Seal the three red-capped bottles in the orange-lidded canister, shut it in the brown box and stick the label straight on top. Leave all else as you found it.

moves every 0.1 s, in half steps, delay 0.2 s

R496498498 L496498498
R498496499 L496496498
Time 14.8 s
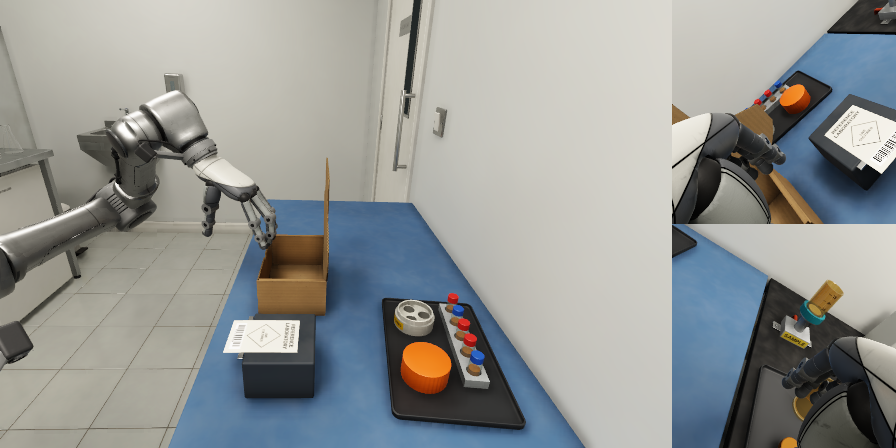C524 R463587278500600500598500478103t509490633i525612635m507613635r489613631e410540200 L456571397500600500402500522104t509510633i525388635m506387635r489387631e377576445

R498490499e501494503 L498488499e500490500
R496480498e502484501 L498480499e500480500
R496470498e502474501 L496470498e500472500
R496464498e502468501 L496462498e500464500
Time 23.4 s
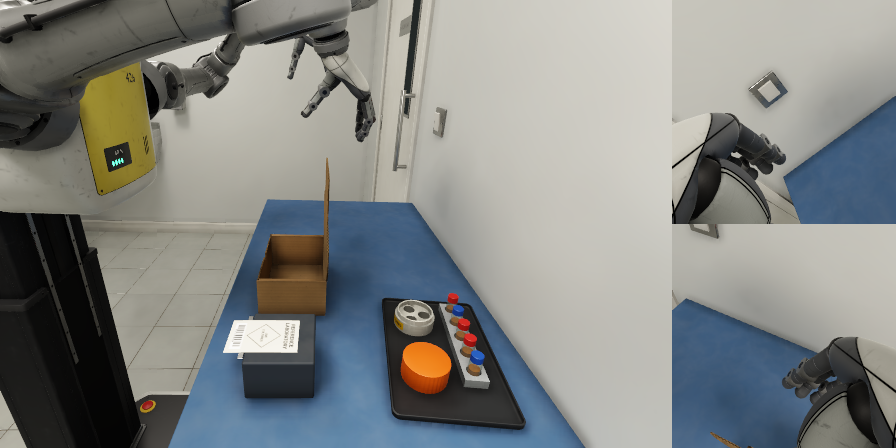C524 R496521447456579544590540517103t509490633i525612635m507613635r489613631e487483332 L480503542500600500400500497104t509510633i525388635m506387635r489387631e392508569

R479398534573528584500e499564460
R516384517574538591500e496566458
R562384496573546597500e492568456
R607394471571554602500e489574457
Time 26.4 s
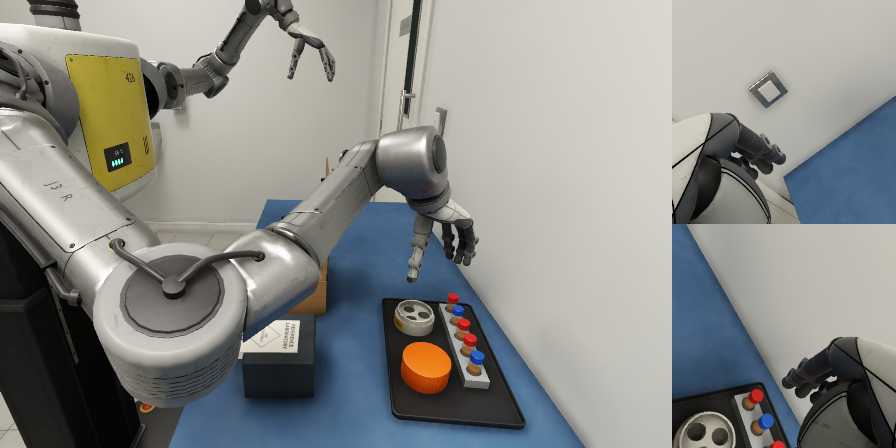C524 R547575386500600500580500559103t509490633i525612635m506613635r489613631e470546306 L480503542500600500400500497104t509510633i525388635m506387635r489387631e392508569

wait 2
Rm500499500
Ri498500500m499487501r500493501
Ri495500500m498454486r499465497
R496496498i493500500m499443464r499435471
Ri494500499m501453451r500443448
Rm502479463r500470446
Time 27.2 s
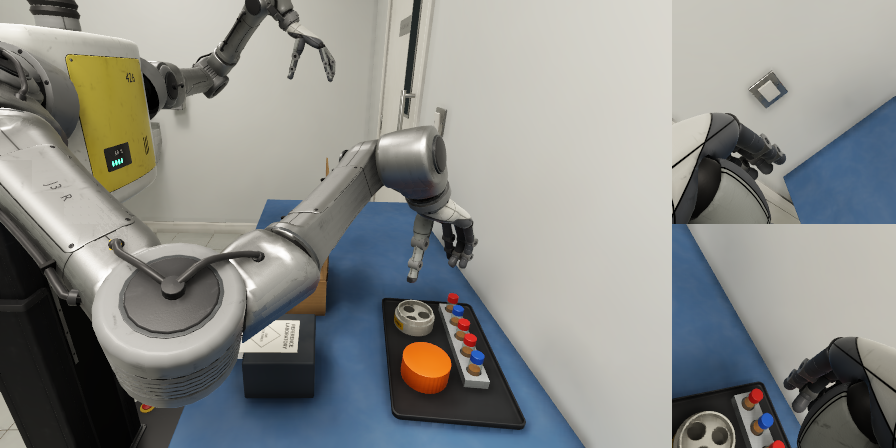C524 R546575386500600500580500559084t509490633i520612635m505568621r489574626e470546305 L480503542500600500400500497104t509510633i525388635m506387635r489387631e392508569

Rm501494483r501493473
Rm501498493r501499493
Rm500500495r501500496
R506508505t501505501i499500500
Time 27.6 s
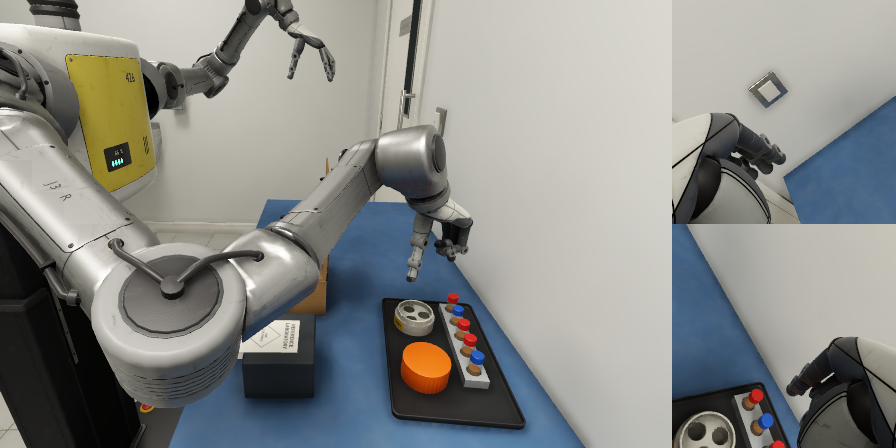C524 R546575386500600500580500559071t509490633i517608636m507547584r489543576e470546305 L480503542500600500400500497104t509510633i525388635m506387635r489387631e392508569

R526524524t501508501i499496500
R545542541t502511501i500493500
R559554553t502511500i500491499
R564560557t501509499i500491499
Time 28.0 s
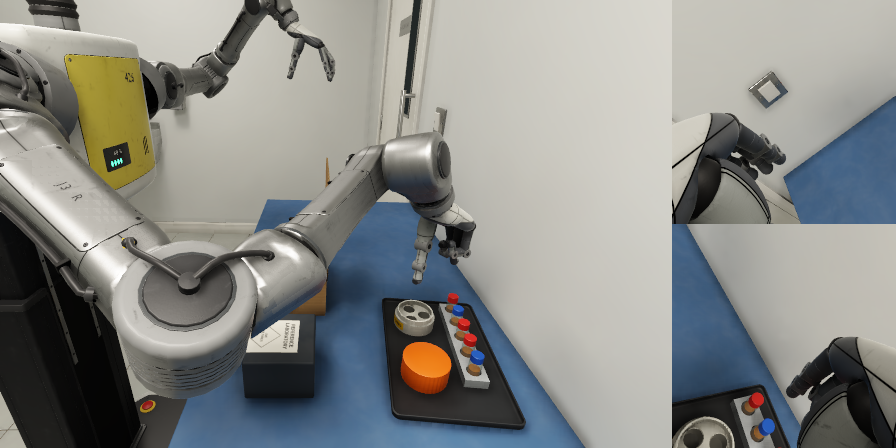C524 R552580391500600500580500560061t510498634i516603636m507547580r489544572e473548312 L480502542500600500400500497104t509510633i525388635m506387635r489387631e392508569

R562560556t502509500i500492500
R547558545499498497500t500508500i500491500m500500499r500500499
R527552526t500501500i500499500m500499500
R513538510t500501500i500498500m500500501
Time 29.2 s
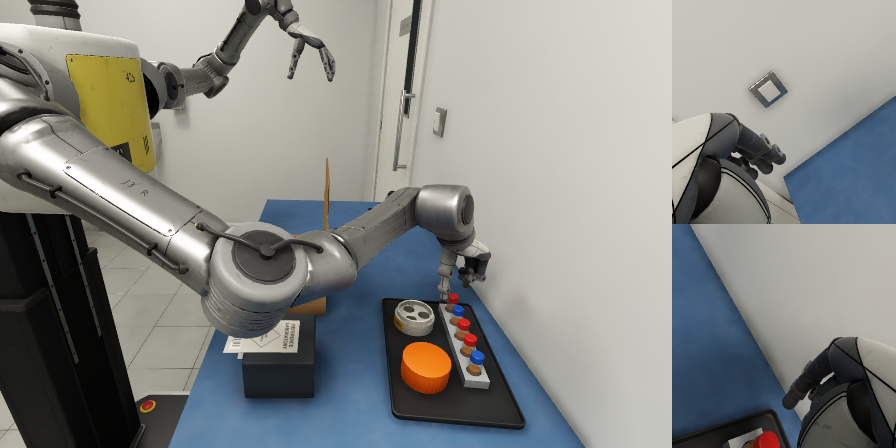C524 R567602404499600500580500560039t512512634i516588635m507547581r489544572e478554333 L480503542500600500400500497104t509510633i525388635m506387635r489387631e392508569

Rt501509500i500489500
R497502496t501507500i500489500
Rt501507500i500489500 L496498498
R498498499t501508500i500489500
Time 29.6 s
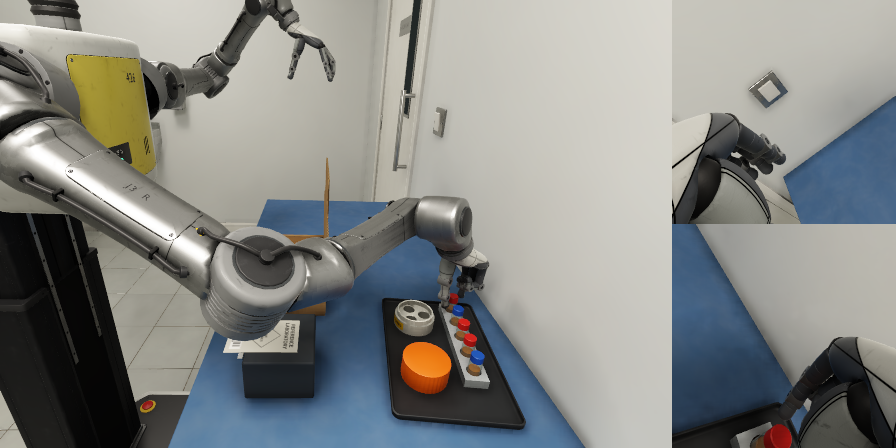C524 R567605404499600500580500560022t514522634i516575636m507547581r489544572e478555334 L480503542500600500400500497104t509510633i525388635m506387635r489387631e392508569

Rt501510500i500494500
R498494499t502511500i501494500
R497474496t502511500i501495500
R497452496t500501499i501493498m500500499r500500499
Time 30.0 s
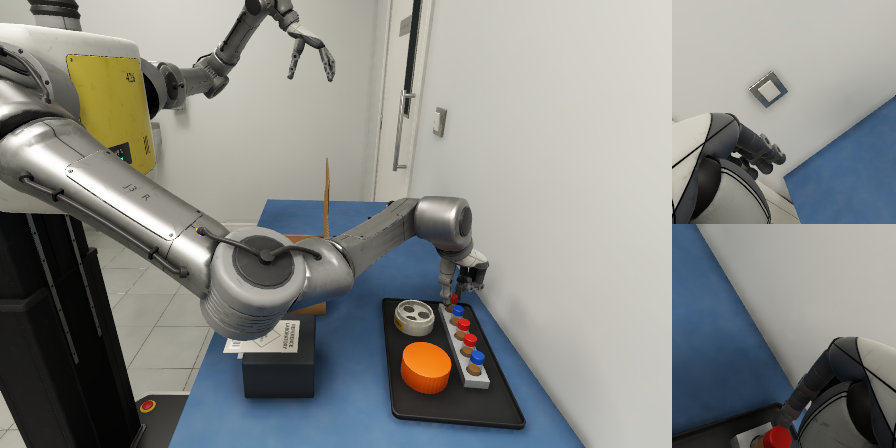C524 R567605404500600500580500560009t515531634i517566636m507547581r489544572e478555334 L480503542500600500400500497104t509510633i525388635m506387635r489387631e392508569

R497442496t500504497i502487495m500500497r500500497
R491442496t501510495i503483493m500500496
R459458483t501515495i502487495r500500497e493490459
R428476466t502517496m500500497r500500497
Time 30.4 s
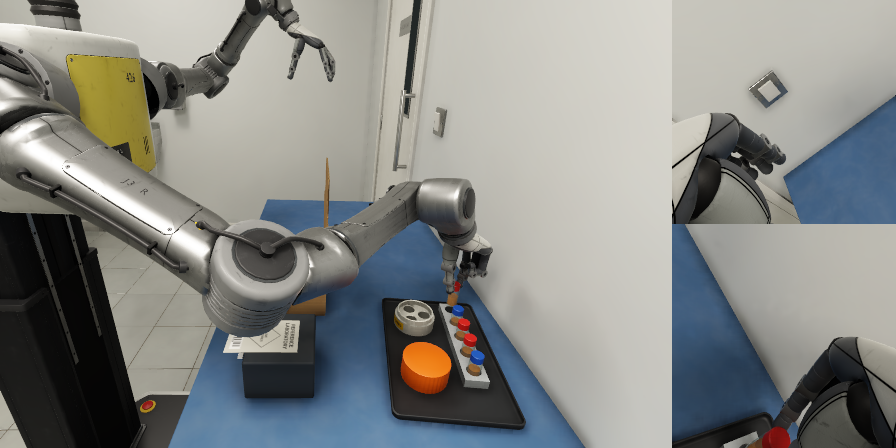C524 R566594404500600500580500560008t515529634i518561635m507547578r490544569e479551331 L480503542500600500400500497104t509510633i525388635m506387635r489387631e392508569

R408490456t501516496i501489496m500500497r500500497
R411496455t501515496m500500497r500500497
R428508466t501515496i502487496m500500497r500500497
R450514479t501515496m500500497r500501497
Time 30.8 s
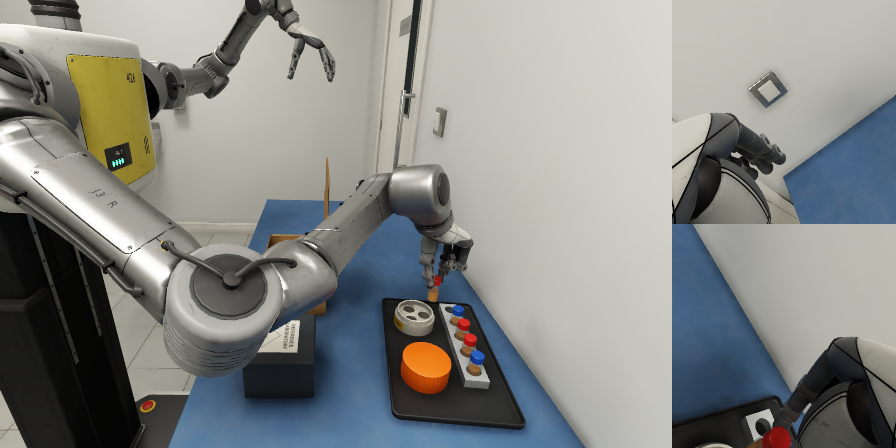C524 R550590396501600500580499559008t515531634i517562635m507547574r490544566e471554315 L480502542500600500400500497104t509510633i525388635m506387635r489387631e392508569

R474512490t501515497m500500497r500501497
Rt501514496m500500497r500501497
Rt501514496m500500497
Rt501514496m500501497r499501499
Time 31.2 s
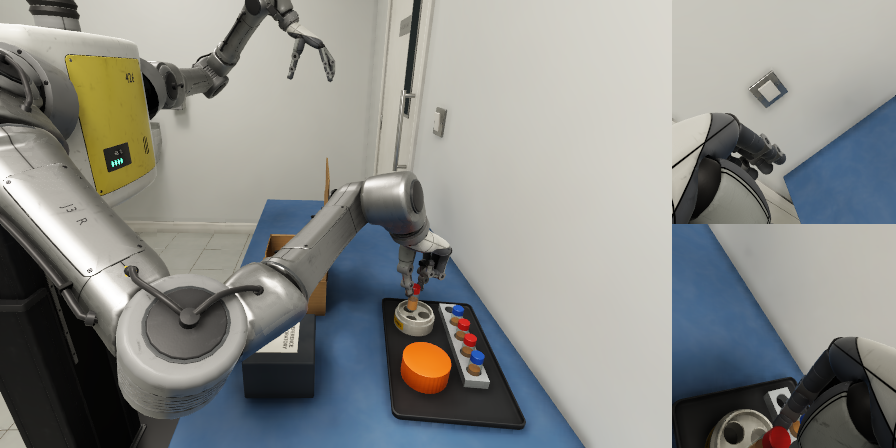C524 R543593394500600500580500560008t515531634i517563636m507548571r490545562e467557311 L480503543500600500400500497104t509510633i525388635m506387635r489387631e392508569

R497500496t501514496r499502499
R498510495502500501500t501514496
R498522495t501514496
R498526495t501514496
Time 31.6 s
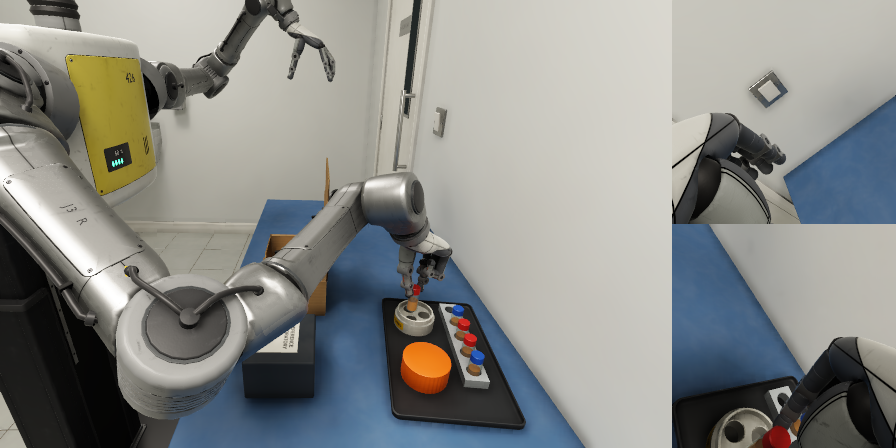C524 R543594393499600501580500560008t515531634i517563636m507549568r489547560e467557311 L480503542500600500400500497104t509510633i525388635m506387635r489387631e392508569

R497524496t501514496
R498522499t501514496
R498522499t501514496
R496522498t501514496
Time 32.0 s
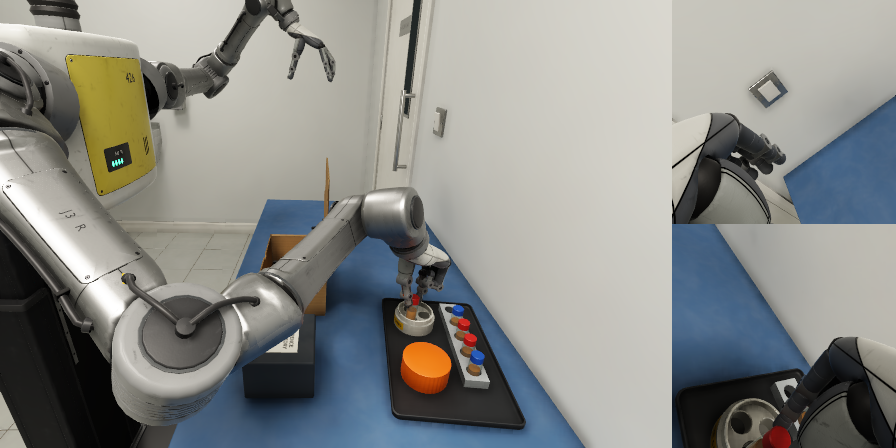C524 R543599393499600501580500560008t515531634i517563636m507549568r489547560e465560311 L480503542500600500400500497104t509510633i525388635m506387635r489387631e392508569

R496522498t501514496
Rt501514496
R499502497t501514496
Rt501514496
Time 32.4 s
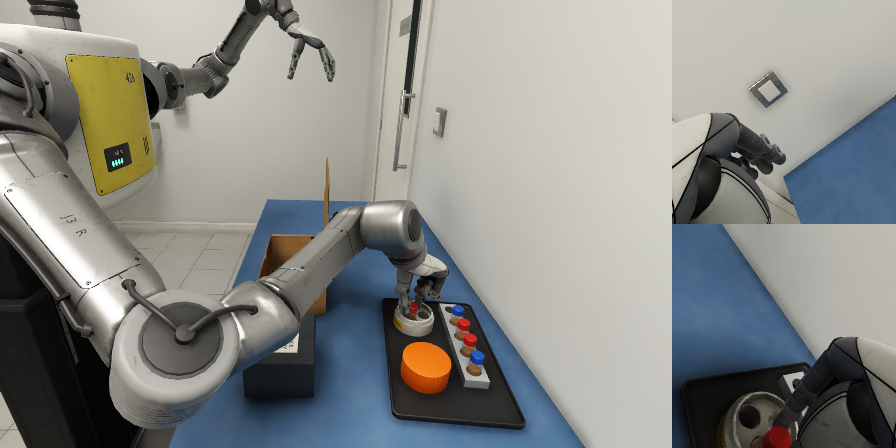C524 R543604393499600501580500560008t515531634i517563636m507549568r489547560e464562312 L480503542500600500400500497104t509510633i525388635m506387635r489387631e392508569

Rt501514496
Rt501510497i502490496
Rt500504499i500496499
R498498499502496501500t500499500i500501500
hold
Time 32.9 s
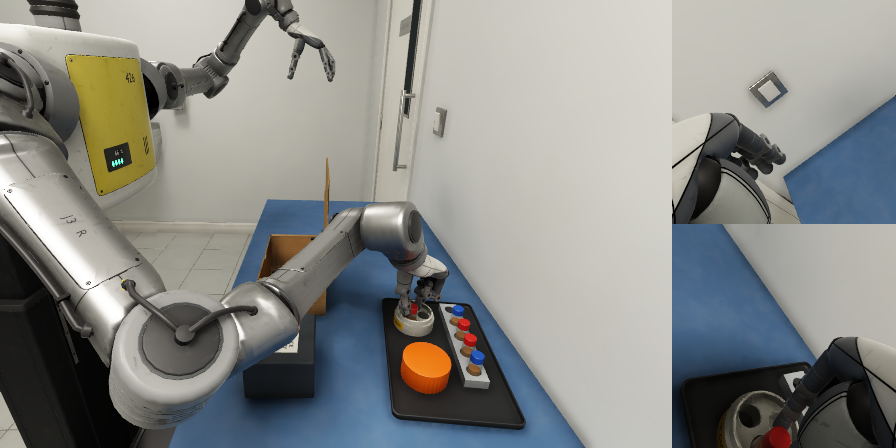C524 R543604393499600501580500560009t515531634i517563635m507549568r489547560e464562312 L480503542500600500400500497104t509510633i525388635m506387635r489387631e392508569

R497496496i500501500
R497480496t500499500i500501500
R502462496t500497500i500503500
R515452492t499493500i499509500m500499503r500499503
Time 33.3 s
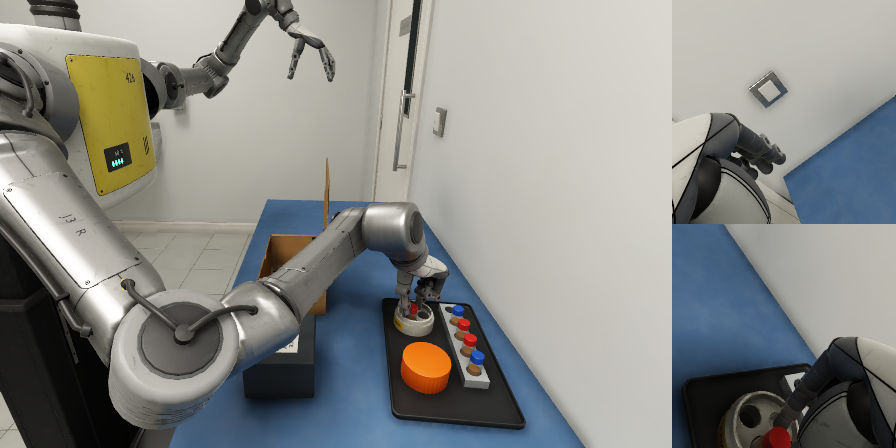C524 R543602393499600502579500561011t515529634i517565636m507549568r489547560e464561311 L480503542500600500400500497104t509510633i525388635m506387635r489387631e392508569

R534456485499500497500t499491500i499513500m500498505r501497507
R557474474t498490500i499513500m500499508r501497507
R573492464500502500500t498490500i500512500r500498507
R573502464500504500500t498489500i500511500m500500506
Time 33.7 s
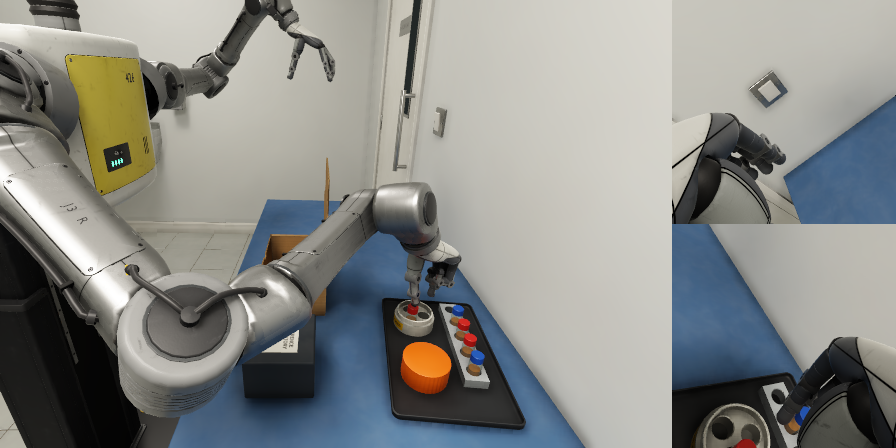C524 R551594390500600501579500561025t514520634i516577636m507547573r489544566e469555312 L480503542500600500400500497104t509510633i525388635m506387635r489387631e392508569

R563508470t498489500i500511500m500500504r500500503
R541516480t499494500
R519524487
R505518494499500497500t500501500m500500501r500500501
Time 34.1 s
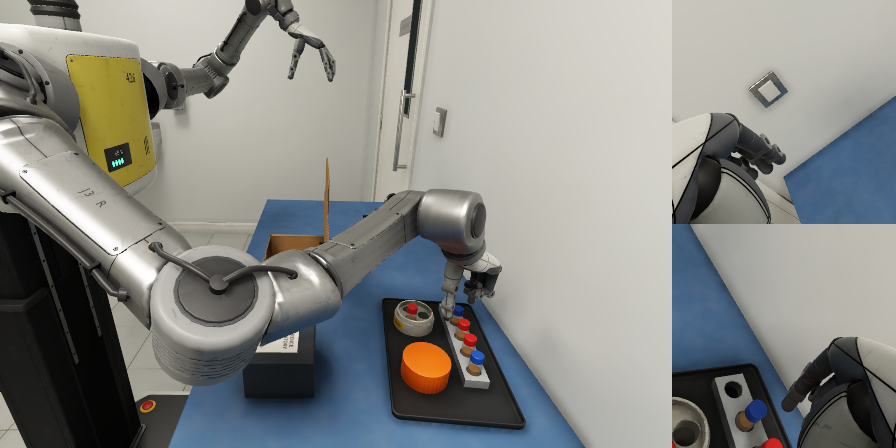C524 R564596384499600501580500560044t512508634i516591636m507547579r489544571e473551316 L480503542500600500400500497104t509510633i525388635m506387635r489387631e392508569

Rt500502500
Rt500502500
hold
R498502499t500499500
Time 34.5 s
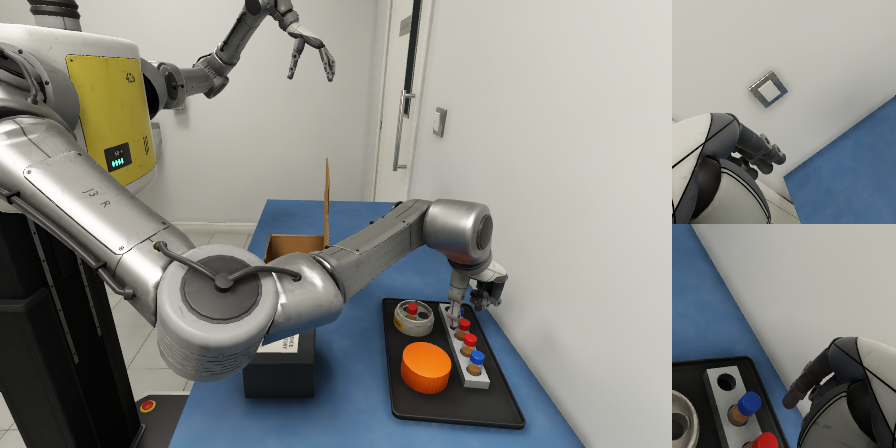C524 R565599383500600501580500560044t512509634i516592636m507547580r489544571e473552317 L480503542500600500400500497104t509510633i525388635m506387635r489387631e392508569

R498512499t500503500i500497500
R498522499t501506500i500493500
R498526499t501509500i500490500
R499520497t501509500i500490500
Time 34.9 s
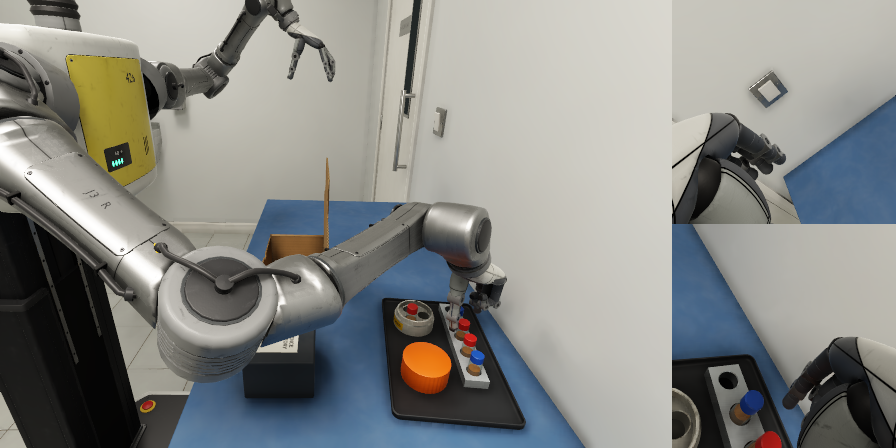C524 R565602383500600501580500560040t512512634i516589636m507547580r489544571e473553318 L480503542500600500400500497104t509510633i525388635m506387635r489387631e392508569

R499510497t501508500i500490499
Rt501507500i500489499
Rt501507500i500489500
Rt502509500i501489500
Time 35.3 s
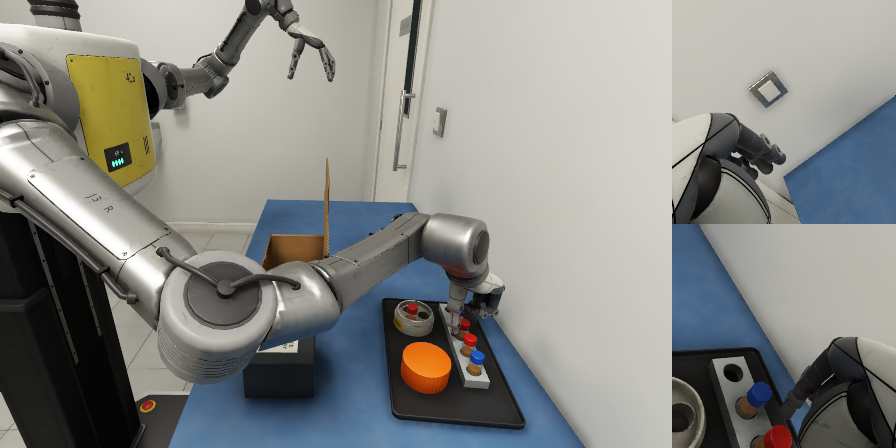C524 R566605383500600500580500560023t514522634i516576635m507547580r489544571e472555318 L480503542500600500400500497104t509510633i525388635m506387635r489387631e392508569

Rt502510500i501489500
R496496498t502511500i501494500
R496476498
R499456497t500503499i501494498m500500499r500500499
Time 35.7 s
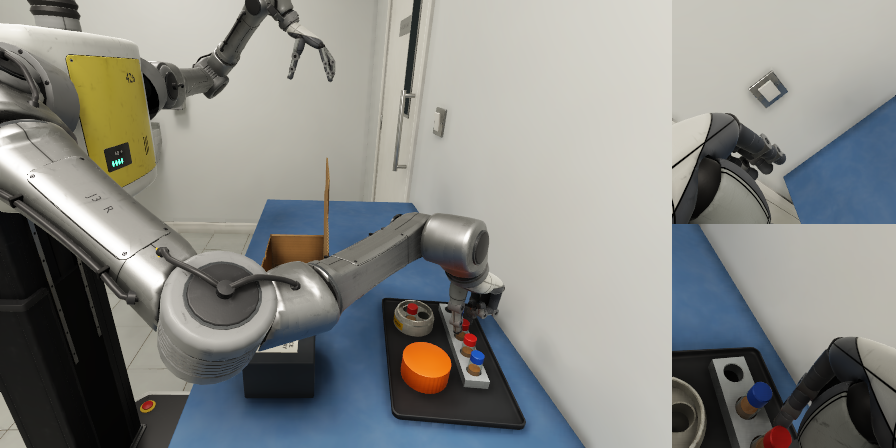C524 R566604383500600500580500560009t515531635i517565636m507547580r489544571e472555318 L480503542500600500400500497104t509510633i525388635m506387635r489387631e392508569

R499444497t500506497i502487495m500500497r500500497e512470493
R496444500t500511496i502483494m500500496e511472492
R483450512500502500500t501514496i502487495r500500497e507482495
R466458524500504500500t501516496i502487496m500500497r500500497
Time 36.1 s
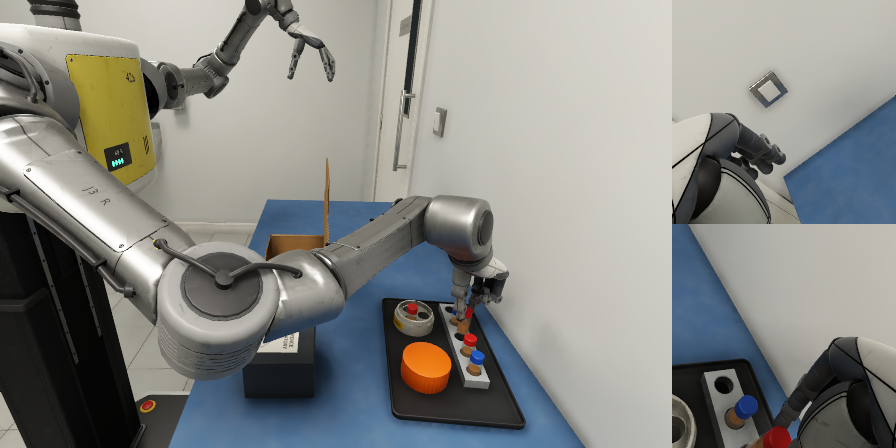C524 R565594384500600501580499560008t515530634i517562635m507547578r489544569e474550316 L480503542500600500400500497104t509510633i525388635m506387635r489387631e392508569

R444472542500506500500t501516496m500500497r500500497
R429490557500508500500t501516496m500500497r500500497
R424498561500508500500t501515496m500500497r500501497
R429502555500508500500t501515496m500500497r500501497
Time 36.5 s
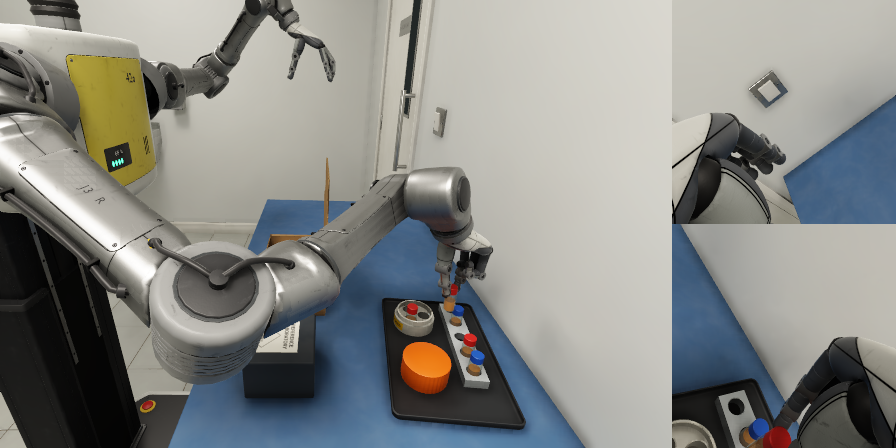C524 R555589392501600500583499556007t515531634i517563635m507547574r489544565e472552315 L480503542500600500400500497104t509510633i525388635m506387635r489387631e392508569

R451514538t501515496m500500497r500501497
R472526522501502503500t501515496m500500497r500501497
R488520506t501515496m500500497
R496508500t501515496m500501497r500501499
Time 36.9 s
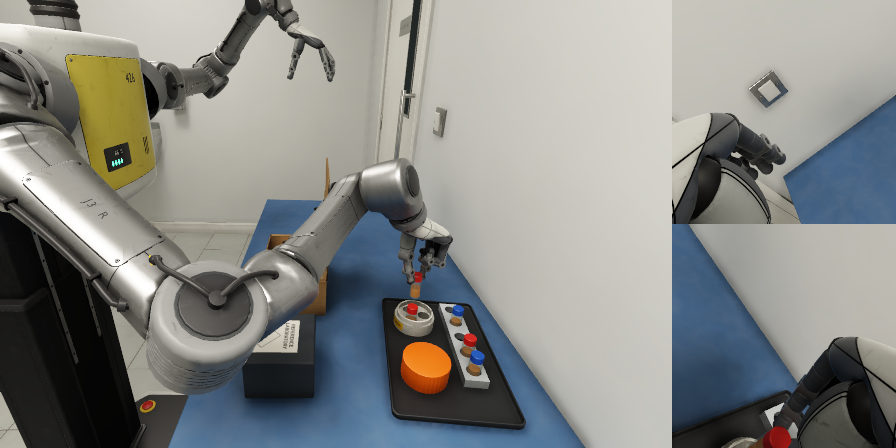C524 R544591401501600500585499553008t515531634i517563635m507547570r489545562e470558318 L480503543500600500400500497104t509510633i525388635m506387635r489387631e392508569

Rt501515496r500501499
Rt501515496
R497498496t501515496
R498510495501500503500t501515496
R500522496501500507500t501515496
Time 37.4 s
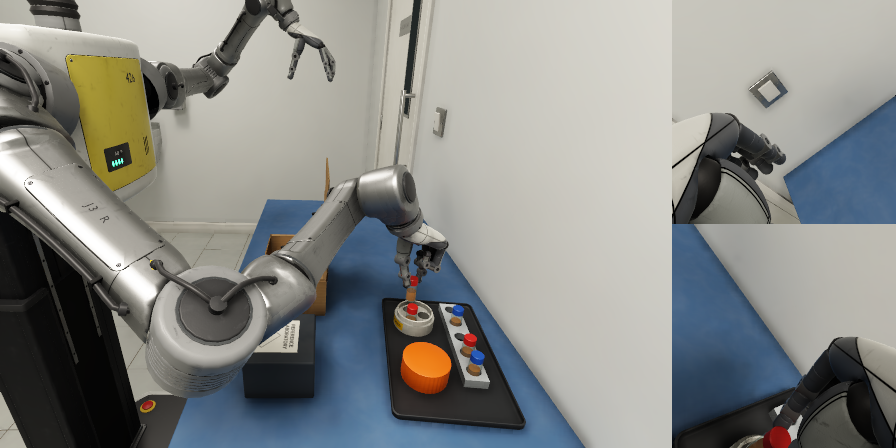C524 R544593402500600500585500553008t515531634i517563635m507549568r489546560e470559318 L480503542500600500400500497104t509510633i525388635m506387635r489387631e392508569

R500526496t501515496
R499522497t501515496
R496522498t501515496
R496522498t501515496
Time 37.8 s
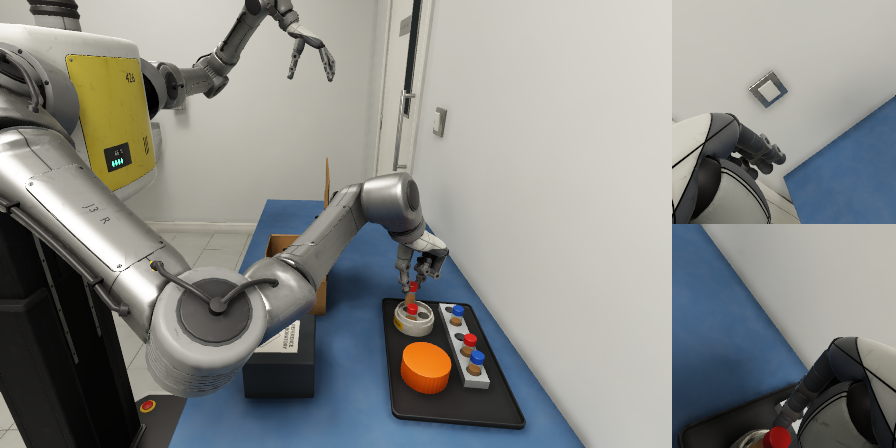C524 R544598401497600501585503553008t515531634i517563635m507549568r489546560e469560319 L480503542500600500400500497104t509510633i525388635m506387635r489387631e392508569

R497522496t501515496
R499520497t501515496
R498512499t501515496
Rt501515496
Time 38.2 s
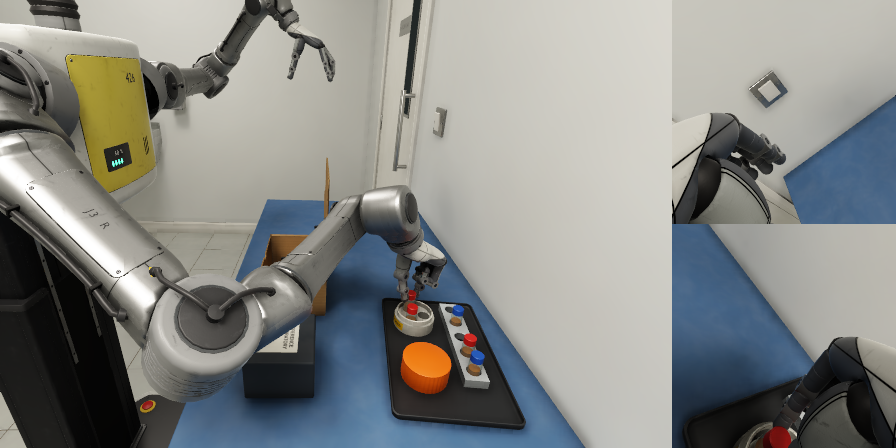C524 R544602401497600501585503553008t515531634i517563635m507549568r489546560e468562319 L480503542500600500400500497104t509510633i525388635m506387635r489387631e392508569

Rt501515496
Rt501515496
Rt501511497i502490496
Rt500504499i500496499
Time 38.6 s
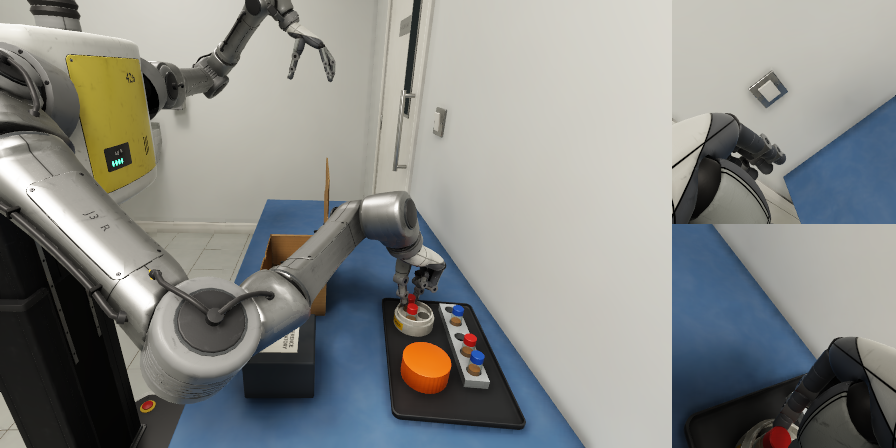C524 R544604401497600501585502553008t515531634i517563635m507549568r489546560e467563319 L480503542500600500400500497104t509510633i525388635m506387635r489387631e392508569

R499498497500498500500t500499500i500501500
R499498497500496500500
R497494496t500499500i500501500
R497474496
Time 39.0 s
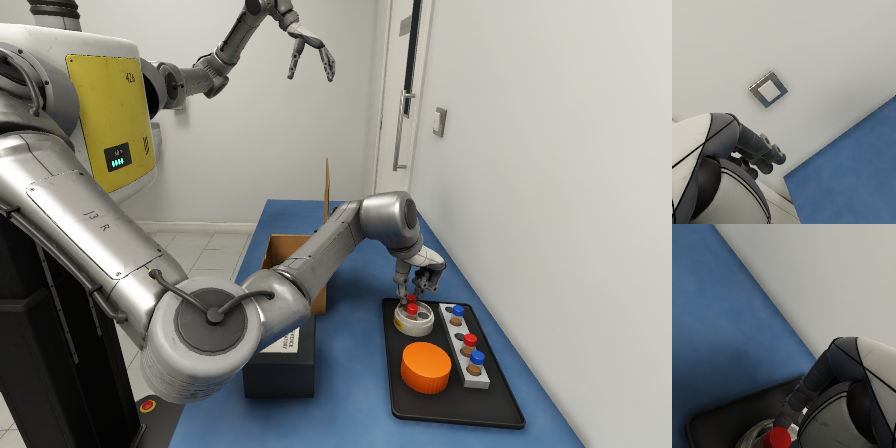C524 R544604401497600501584503554011t515529634i517564636m507549568r489546560e468562319 L480503542500600500400500497104t509510633i525388635m506387635r489387631e392508569

R503452493t500497500i500503500
R521452470501498498500t499494500i499508500m500499503r500499503
R538464443501496498500t499492500i499512500m500499505r500499506
R553480421501494498500t498491500i499513500m499499509r500499507
